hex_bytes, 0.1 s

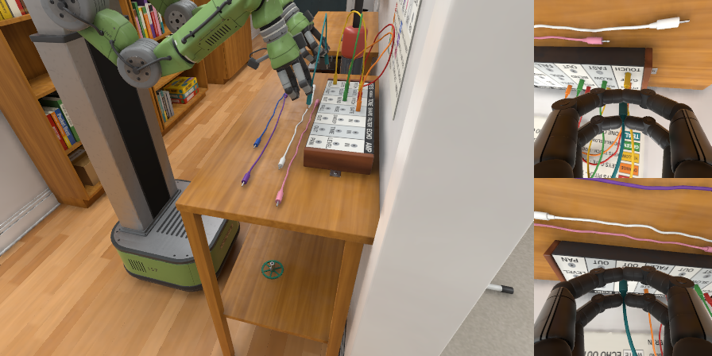R 79 310 725, 43 90 -8, 14 2 99, 0, tips 18 -5 131, 18 6 132, -18 9 131, -18 -8 131. L 159 301 977, 61 72 -34, 39 11 92, 0, tips 19 4 131, 18 -5 131, -18 -8 131, -18 10 131. Base. Camera 1183, -3 61 79, 100 4 0

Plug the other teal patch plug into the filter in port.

7B983C8178267B386AFFF8008008008008008008008008008008008007DE8018137F17AA7AAFFF800800800800800800800800800800800800800800800
